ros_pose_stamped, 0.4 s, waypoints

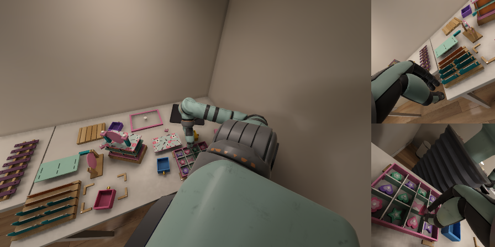R 201 -387 83, 1 0 -100, -57 82 0, 1, tips 13 30 104, 14 48 106, 6 37 57. L 423 238 195, 0 0 -100, -93 38 0, 14, tips 13 -26 105, 17 -52 106, 3 -52 106. Base. Head -59 46. Camera 64 -70 637, 31 -59 -75, -85 -52 5
right_pose: {position: {x: 0.2007, y: -0.3867, z: 0.0830}, orientation: {x: -0.299, y: 0.954, z: 0.000, w: 0.004}}
right_gripper: {position: 0.0006}
right_thumb: {thumb_x: 0.0131, thumb_y: 0.0296, thumb_z: 0.1044}
right_index: {index_x: 0.0137, index_y: 0.0484, index_z: 0.1057}
right_middle: {middle_x: 0.0055, middle_y: 0.0371, middle_z: 0.0574}
left_pose: {position: {x: 0.4231, y: 0.2383, z: 0.1952}, orientation: {x: -0.558, y: 0.830, z: 0.000, w: 0.002}}
left_gripper: {position: 0.0136}
left_thumb: {thumb_x: 0.0129, thumb_y: -0.0260, thumb_z: 0.1049}
left_index: {index_x: 0.0174, index_y: -0.0522, index_z: 0.1060}
left_middle: {middle_x: 0.0034, middle_y: -0.0523, middle_z: 0.1056}
base: {forward: 0.0000, left: 0.0000, turn_left: 0.000}
head: {pan: -1.024, tilt: 0.810}

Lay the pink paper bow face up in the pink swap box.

right_pose: {position: {x: 0.1706, y: -0.3567, z: 0.0633}, orientation: {x: -0.407, y: 0.913, z: -0.001, w: 0.001}}
right_gripper: {position: 0.0000}
right_thumb: {thumb_x: 0.0129, thumb_y: 0.0336, thumb_z: 0.1033}
right_index: {index_x: 0.0143, index_y: 0.0444, index_z: 0.1046}
right_middle: {middle_x: 0.0055, middle_y: 0.0371, middle_z: 0.0573}
left_pose: {position: {x: 0.4230, y: 0.2384, z: 0.1952}, orientation: {x: -0.558, y: 0.830, z: 0.000, w: 0.002}}
left_gripper: {position: 0.0141}
left_thumb: {thumb_x: 0.0129, thumb_y: -0.0258, thumb_z: 0.1049}
left_index: {index_x: 0.0174, index_y: -0.0529, index_z: 0.1060}
head: {pan: -1.023, tilt: 0.810}
